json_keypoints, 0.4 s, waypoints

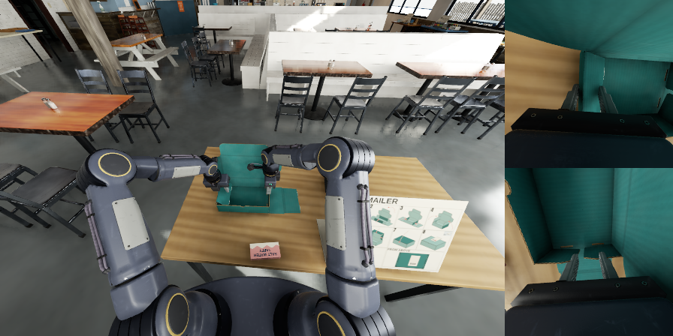R 556 -77 82, 4 -1 -100, 100 -3 4, 39. L 562 150 58, 19 -15 -97, -7 -99 14, 36. Base. Head 0 46. Camera 50 1 745, 70 0 -72, 0 -100 0
{"right": {"points": [551.3, -76.5, 201.6, 527.0, -76.3, 80.5, 585.7, -77.9, 83.0]}, "left": {"points": [538.8, 167.9, 174.2, 559.7, 122.3, 61.7, 563.8, 177.9, 53.9]}, "base": [0.0, 0.0, 0.000], "head": [0.002, 0.801]}

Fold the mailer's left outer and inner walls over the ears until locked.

{"right": {"points": [552.7, -78.2, 188.4, 525.6, -77.9, 67.7, 586.0, -79.4, 69.2]}, "left": {"points": [530.3, 158.0, 152.3, 569.9, 129.0, 40.1, 572.2, 177.2, 38.9]}, "head": [0.003, 0.801]}
